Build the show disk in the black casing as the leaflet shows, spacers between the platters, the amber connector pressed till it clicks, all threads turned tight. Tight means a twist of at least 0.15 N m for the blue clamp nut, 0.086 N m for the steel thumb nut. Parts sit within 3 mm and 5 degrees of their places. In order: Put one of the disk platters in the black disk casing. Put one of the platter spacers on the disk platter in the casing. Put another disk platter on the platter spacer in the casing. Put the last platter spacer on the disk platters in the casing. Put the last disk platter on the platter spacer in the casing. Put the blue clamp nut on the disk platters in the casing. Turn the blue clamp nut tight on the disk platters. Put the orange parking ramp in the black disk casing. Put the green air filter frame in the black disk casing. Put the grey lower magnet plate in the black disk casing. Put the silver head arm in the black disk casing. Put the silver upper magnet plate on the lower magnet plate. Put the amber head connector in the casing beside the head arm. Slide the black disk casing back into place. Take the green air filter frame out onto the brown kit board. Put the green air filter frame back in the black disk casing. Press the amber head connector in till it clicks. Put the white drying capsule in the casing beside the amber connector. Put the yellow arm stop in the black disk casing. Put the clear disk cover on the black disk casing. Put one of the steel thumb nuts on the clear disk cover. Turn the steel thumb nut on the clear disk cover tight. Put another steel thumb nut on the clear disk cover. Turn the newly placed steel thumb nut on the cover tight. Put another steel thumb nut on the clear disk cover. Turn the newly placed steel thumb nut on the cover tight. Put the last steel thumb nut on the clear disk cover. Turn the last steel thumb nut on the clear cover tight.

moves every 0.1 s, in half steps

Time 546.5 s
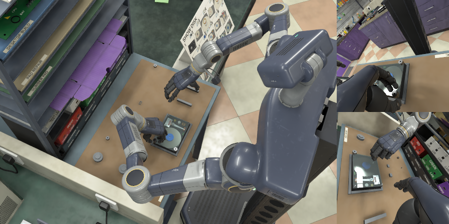C561 R525840458500600500409500458096t515482620i521611622m504612622r488613619l472608599e615778509 L496853412499600499404499471022t515472624i524435625m506435625r490459561l478461555e487781337

L504498498503398501500r500500502l500500502
L502500499503404501500t500496500i500504500m500504500r500501505l501501504e522502413
L502500499502418499500t500495500i500505500m500505500
L501498497502432499500i500505500m500505500
L502498499500452500500t500496500i500505500m500505500e503480474
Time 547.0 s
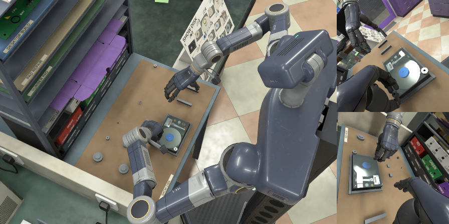C561 R525840458500600500409500458096t515482620i521611622m504612622r488613619l472608599e615778509 L496853412500600500457500410014t515468624i524439625m506439625r490460566l479461559e491781316

L502498499500470500500t500496500i500505500m500505500
L502500499501484502500t500496500i500505500m500505500
L502500499501492502500t500501500i500506500m500501500
L501500497500500500500t500496499i499502499m500502499
L501500497500508500500t501489497i498504498m500505498r500500498l500499498
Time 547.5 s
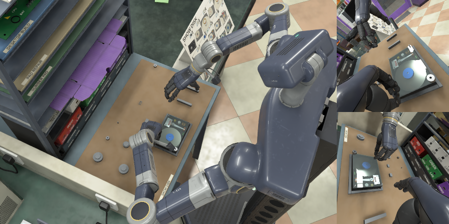C561 R525840458500600500409500458096t515482620i521611622m504612622r488613619l472608599e615778509 L496853412500600500472500404009t515467625i525444626m506443626r490460566l479461559e491778314

L501500497500524500500t502484495i498506497m499507496r500500497l501500497
L501500497500542500500t501488496i499506498m499506497l501500497
L502500499500564500500r500500497l501499497e489516543
L502498499500582500500m500505498r500500497l501500498
L502498499500592500500t501489496i498507497l500500498e479502583
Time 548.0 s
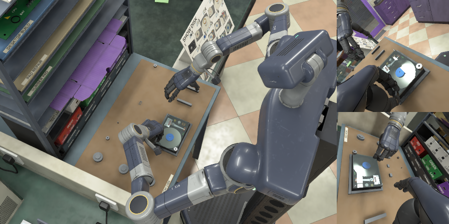C561 R525840458500600500409500458096t515482620i521611622m504612622r488613619l472608599e615778509 L496853412499600500430500428006t515464624i524443626m506444625r490460562l479460555e490782323

L502498499500598500500t501487496i498508497m500506497r500500497l500500498
L502498499500600500500l500500498e483488607
L502498499500602500500t501485495i498508497m500507497r500499497l500499498
L502498499498602501500l500499498e497480609
L504498498498602501500
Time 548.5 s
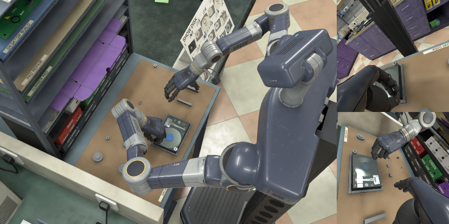C561 R525840458500600500409500458096t515482620i521611622m504612622r488613619l472608599e615778509 L496853412500600501400500506005t515464624i524444625m506444625r490459558l479460553e486779349

L503498497498602501500r499499499l500499499e510478592
L501498497500594500500
L501498497500560500500
Lt500485495r500499499
hold
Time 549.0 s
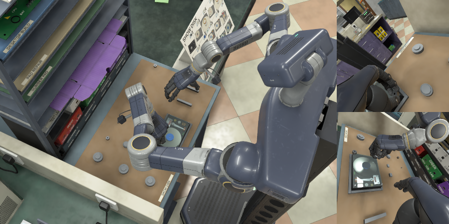C561 R525840459500600500409500458096t515482620i521611622m504612622r488613619l472608599e615778509 L496853412501600500430500572005t515464624i524444625m506444625r490458557l478459551e488775364

hold
L503498497499498503500t501492498i499504499m500503499
L503498497501492502500t501500500i500499500m500501500
L501498497500480500500t501501500i500498500m500499500
L501500497500466500500t501502500i500497500m500497500e496504482
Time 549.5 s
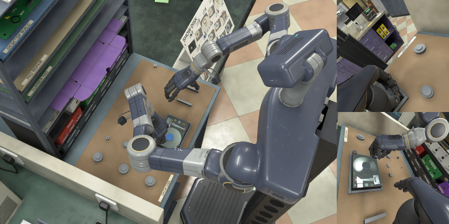C561 R525840459500600500409500458096t515482620i521611622m504612622r488613619l472608599e615778509 L496853412500600500425500567008t514466625i524443625m506443626r490458556l478459551e488776363

L500500496501440502500t501503500i500496500m500496500
L500500496501418502500t501506500i500492500m500493500r500501502l500501502e490514436
L500500496502410499500t500505500i500494500m500494500r500503503l501503503
L501500497502410499500t500502500r500502506l500502505e497520418
L501498497502408499500r500501504l500501503
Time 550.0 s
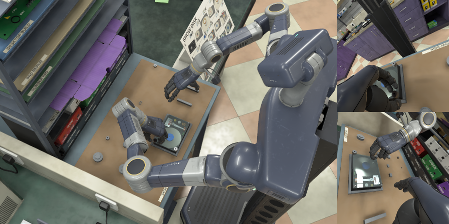C561 R525840458500600500409500458096t515482620i521611622m504612622r488613619l472608599e615778509 L496853412500600500400500500022t515472624i524435625m506435626r490460560l479461554e486780345

L503498497500410500500t500494500i500505500m500505500r500500506l500500505e506510409
L504498498500420500500t500494500l501500504
L502498499501434502500t500494500i500506500m500506500
L502500499503454501500t500495500i500506500m500506500
L501500497502472499500t500495500i500506500m500506500
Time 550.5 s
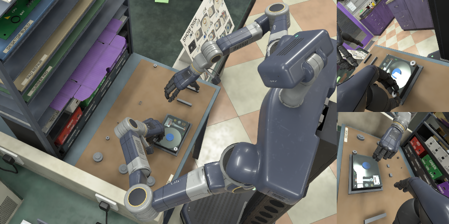C561 R525840458500600500409500458096t515482620i521611622m504612622r488613619l472608599e615778509 L496853412500600500423500437010t515466625i524441626m506441626r490460566l479461559e489782326

L501500497500484500500t500500499i500506500m500501500e502496486
L501500497500490500500t500494498i499502499m500503498
L501500497500500500500t501488496i498505498m500506497r500499498l500499498
L501500497500510500500t502484495i498506497m500508496r500500497l501500497
L502498499500524500500t502488496i499506497m500506497l501500497
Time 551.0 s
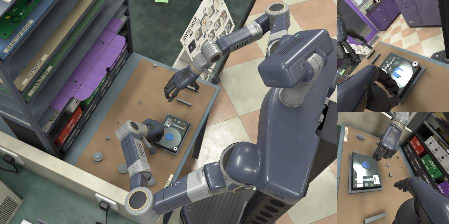C561 R525840458500600500409500458096t515482620i521611622m504612622r488613619l472608599e615778509 L496853412500600500427500432006t515464624i524443626m506443626r490460565l479461558e489782324

L502498499500542500500r500500497l501500497
L504498498500564500500r500500497e485490567
L504498498500580500500l500500498
L502498499500588500500r500500497l500500498
L501498497500590500500e495484595
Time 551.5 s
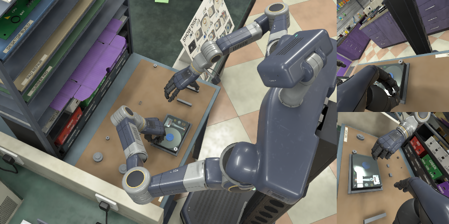C561 R525840459500600500409500458096t515482620i521611622m504612622r488613619l472608599e615778509 L496853412500600500401500489006t516464624i524444625m507443625r490460560l479461554e486781342

L503498497500590500500t501487496r500499497l500499498
L503498497498590501500i498507498m499506497l500499498e506478585
L501498497498590501500t501485495
L501498497500582500500t501484495m499507497r500499499l500499499
L503496497500550500500t500488496i499506498m500505498
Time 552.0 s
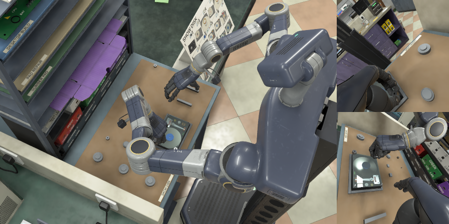C561 R525840459500600500409500458096t515482620i521611622m504612622r488613619l472608599e615778509 L496853412500600500421500561006t516464624i524443626m506444625r490459557l479460552e488776363

L503498497500518500500m500504498r499499499l500499499
Lt498488496i499507497r499499499
hold
Lt499490497i499505498
Lt500497499i499501500m500501500
Lt500501500i500499500m500499500
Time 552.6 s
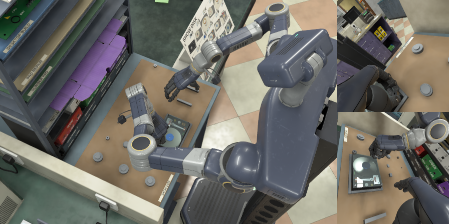C561 R525840459500600500409500458096t515482620i521611622m504612622r488613619l472608599e615778509 L496853412500600500431500572007t517465625i524442626m505444625r490458556l478458551e488776364

Lt500502500i500498500m500498500
Lt500503500i500497500m500496500
L501498497t500504500i500495500m500495500
Lt499506500i500493500m500493500r500501504l500501504
Lt498504500i500495500l500501503
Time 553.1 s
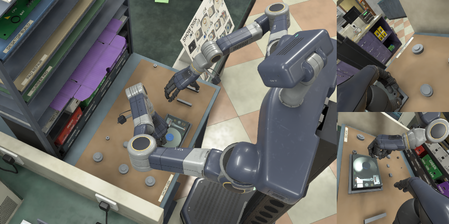C561 R525840459500600500409500458096t515482620i521611622m504612622r488613619l472608599e615778509 L496853412500600500431500572020t517471625i524436625m506437625r490459558l478459553e488776364

Lm501497500r500501507l501502506
Lt499500500l500500503
L501500497500498500500r500500504l500500503
L501500497500490500500l500500502e499496498
L500498496501474502500r500500502e495500489
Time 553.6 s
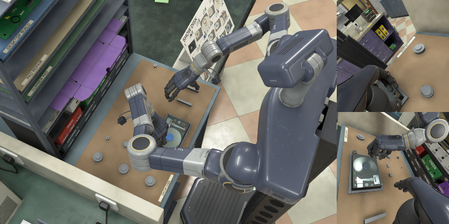C561 R525840459500600500409500458096t515482620i521611622m504612622r488613619l472608599e615778509 L496853412500600500426500568022t515472625i524434626m506435625r490459564l478460558e488776364

L498498496501444502500
L501500497500414500500l501500501e490518436
L501500497500400500500
L502500495502400499500e496518405
L503498497503400501500l500501501
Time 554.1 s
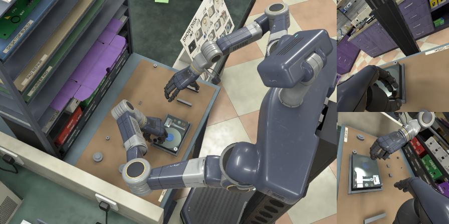C561 R525840458500600500409500458096t515482620i521611622m504612622r488613619l472608599e615778509 L495853412500600499400500491022t515472625i524434626m506435625r490459566l479460559e486780346

L503498497501406502500e508516404
L504498498502442499500
L502498499502480499500
hold
L500500500500500500500t500495500i500505500m500504500
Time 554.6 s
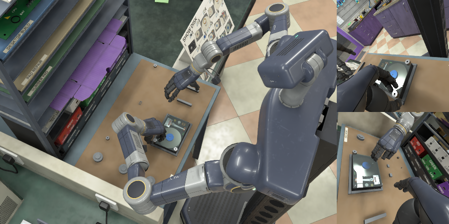C561 R525840459500600500409500458096t515482620i521611622m504612622r488613619l472608599e615778509 L496853412500600500410500456022t515472625i524435626m506435625r490459566l478461560e487782332

L501500497t500494500i500506500m500505500
Lt500494500i500506500m500505500
Lt500494500i500506500m500505500
Lt499495500i500506500m500505500
Lt500499500i500506500m500505500
